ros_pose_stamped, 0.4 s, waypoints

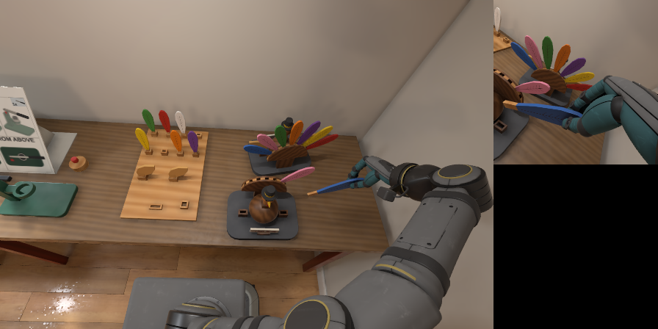R 374 -347 292, 0 25 -97, 100 2 0, 2, tips 12 31 105, 17 45 106, 4 46 106. Base. Camera 108 -62 770, 53 -5 -85, 1 -100 6
pose: {position: {x: 0.3745, y: -0.3469, z: 0.2920}, orientation: {x: -0.693, y: -0.709, z: -0.090, w: 0.090}}
gripper: {position: 0.0020}
thumb: {thumb_x: 0.0117, thumb_y: 0.0307, thumb_z: 0.1047}
index: {index_x: 0.0175, index_y: 0.0448, index_z: 0.1055}
middle: {middle_x: 0.0042, middle_y: 0.0457, middle_z: 0.1057}
base: {forward: 0.0000, left: 0.0000, turn_left: 0.000}

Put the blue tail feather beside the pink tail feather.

pose: {position: {x: 0.4469, y: -0.3421, z: 0.2018}, orientation: {x: -0.711, y: -0.690, z: -0.113, w: 0.083}}
gripper: {position: 0.0000}
thumb: {thumb_x: 0.0117, thumb_y: 0.0395, thumb_z: 0.1021}
index: {index_x: 0.0169, index_y: 0.0404, index_z: 0.1044}
middle: {middle_x: 0.0034, middle_y: 0.0435, middle_z: 0.1044}
